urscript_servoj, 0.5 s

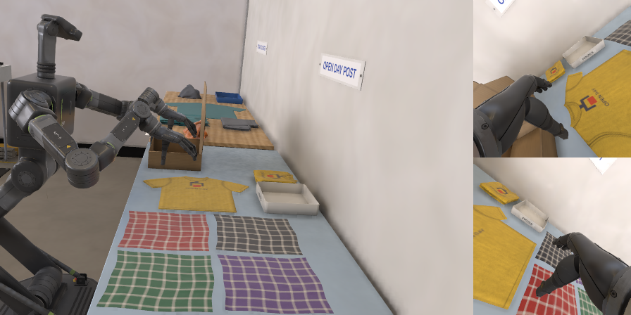R joints 60 41 -49 119 30 -89 54, 531 -168 202, 26 0 -97, 97 0 26, 96, tips 15 -12 123, 21 106 124, 4 106 125, -13 107 122, -28 104 102. L joints 64 43 -53 119 32 -88 58, 529 172 202, 26 -1 -97, -97 0 -26, 96, tips 15 12 123, 21 -106 124, 4 -106 125, -13 -107 122, -28 -104 102. Torso joints 279. Base. Camera 566 -1715 674, 11 95 -28, 99 -9 10
servoj([1.0537, 0.7145, -0.8465, 2.0773, 0.5240, -1.5608, 0.9488]) # right
rq_move(0) # right
set_thumb([0.015, -0.012, 0.123]) # right
set_index([0.021, 0.106, 0.124]) # right
set_middle([0.004, 0.106, 0.125]) # right
set_ring([-0.013, 0.107, 0.122]) # right
set_little([-0.028, 0.104, 0.102]) # right
servoj([1.1193, 0.7453, -0.9303, 2.0806, 0.5553, -1.5359, 1.0097]) # left
rq_move(0) # left
set_thumb([0.015, 0.012, 0.123]) # left
set_index([0.021, -0.106, 0.124]) # left
set_middle([0.004, -0.106, 0.125]) # left
set_ring([-0.013, -0.107, 0.122]) # left
set_little([-0.028, -0.104, 0.102]) # left
set_torso([0.279])
set_base([0.000, 0.000, 0.0000])

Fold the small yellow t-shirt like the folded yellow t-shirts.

servoj([1.0560, 0.7095, -0.8489, 2.0767, 0.5218, -1.5647, 0.9498]) # right
servoj([1.1173, 0.7502, -0.9284, 2.0813, 0.5572, -1.5315, 1.0086]) # left
set_base([-0.001, 0.010, 0.0021])
